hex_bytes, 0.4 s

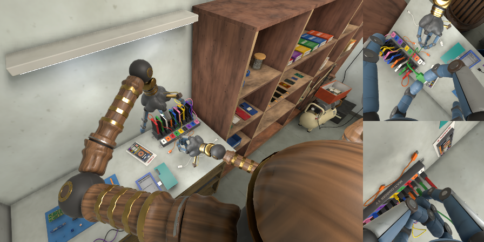R -36 900 636, -74 41 53, -31 -91 27, 0, tips 0 33 117, 9 0 176, 1 -8 151, -10 0 177. L -101 595 585, 18 97 18, 57 4 -82, 10, tips 0 15 161, 116 0 177, 0 -15 161, -129 0 171. Base. Camera 1020, -2 74 67, 100 3 0

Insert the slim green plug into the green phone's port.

7B2A1C89892A69188DFFF80080080080080080080080080080080080063271C76A92BAFF68BFFF800800800800800800800800800800800800800800800
